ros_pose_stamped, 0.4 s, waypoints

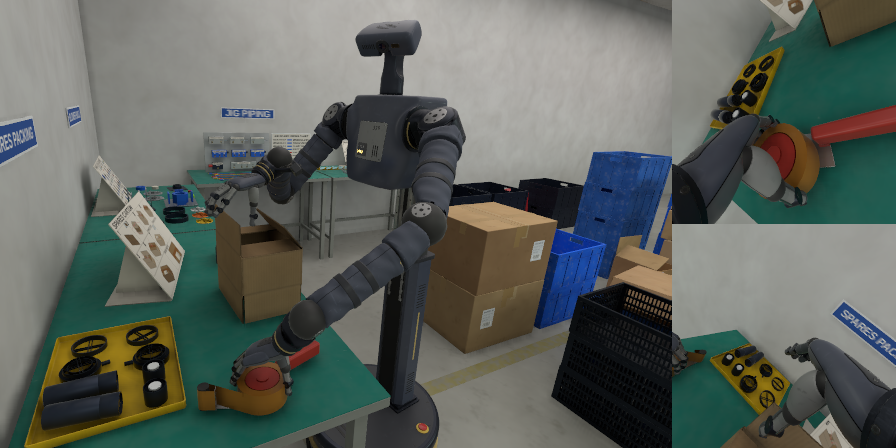R 552 -22 329, 38 13 -92, 90 19 39, 96, tips 15 -15 121, 21 107 124, 4 109 124, -12 110 121, -28 107 100. L 602 267 38, 0 0 -100, -53 85 0, 96, tips 16 8 123, 22 -108 122, 4 -107 125, -13 -106 122, -28 -102 104. Base. Camera 900 895 625, -57 -77 -30, -81 58 5
right_pose: {position: {x: 0.5517, y: -0.0217, z: 0.3293}, orientation: {x: 0.615, y: 0.762, z: 0.172, w: 0.108}}
right_gripper: {position: 0.0960}
right_thumb: {thumb_x: 0.0152, thumb_y: -0.0153, thumb_z: 0.1214}
right_index: {index_x: 0.0207, index_y: 0.1071, index_z: 0.1237}
right_middle: {middle_x: 0.0036, middle_y: 0.1093, middle_z: 0.1242}
right_ring: {ring_x: -0.0124, ring_y: 0.1097, ring_z: 0.1205}
right_little: {little_x: -0.0278, little_y: 0.1071, little_z: 0.1005}
left_pose: {position: {x: 0.6015, y: 0.2666, z: 0.0379}, orientation: {x: 0.273, y: -0.962, z: -0.001, w: 0.000}}
left_gripper: {position: 0.0960}
left_thumb: {thumb_x: 0.0155, thumb_y: 0.0078, thumb_z: 0.1232}
left_index: {index_x: 0.0219, index_y: -0.1080, index_z: 0.1220}
left_middle: {middle_x: 0.0038, middle_y: -0.1073, middle_z: 0.1250}
left_ring: {ring_x: -0.0131, ring_y: -0.1057, ring_z: 0.1216}
left_little: {little_x: -0.0283, little_y: -0.1016, little_z: 0.1038}
base: {forward: 0.0000, left: 0.0000, turn_left: 0.000}

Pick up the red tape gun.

right_pose: {position: {x: 0.5416, y: -0.0113, z: 0.3185}, orientation: {x: 0.613, y: 0.761, z: 0.180, w: 0.115}}
right_thumb: {thumb_x: 0.0153, thumb_y: -0.0161, thumb_z: 0.1209}
right_index: {index_x: 0.0207, index_y: 0.1086, index_z: 0.1225}
right_middle: {middle_x: 0.0036, middle_y: 0.1096, middle_z: 0.1237}
right_ring: {ring_x: -0.0124, ring_y: 0.1092, ring_z: 0.1206}
right_little: {little_x: -0.0280, little_y: 0.1073, little_z: 0.1007}
left_pose: {position: {x: 0.5983, y: 0.2520, z: 0.1205}, orientation: {x: 0.345, y: -0.939, z: -0.004, w: -0.004}}
left_gripper: {position: 0.0850}
left_thumb: {thumb_x: 0.0117, thumb_y: -0.0283, thumb_z: 0.1231}
left_index: {index_x: 0.0206, index_y: -0.0830, index_z: 0.1270}
left_middle: {middle_x: 0.0047, middle_y: -0.0885, middle_z: 0.1261}
left_ring: {ring_x: -0.0101, ring_y: -0.0953, ring_z: 0.1237}
left_little: {little_x: -0.0281, little_y: -0.1025, little_z: 0.1038}
